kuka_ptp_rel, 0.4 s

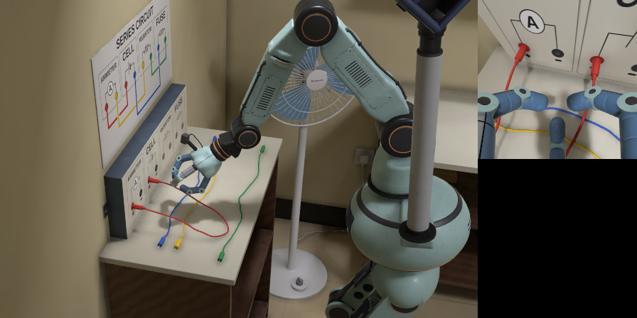R joints -10 29 124 -11 -29 129, 560 134 103, 72 24 -65, -9 -90 -43, 24, tips 0 -20 133, 18 10 132, -18 10 132. Torso joints 296. Base. Camera 86 1525 1122, 18 -82 -54, -97 -22 2

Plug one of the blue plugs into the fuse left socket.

PTP_REL {A1 2.99, A2 -0.21, A3 -2.51, A4 -31.28, A5 1.10, A6 3.88}
GRIP(24.2)
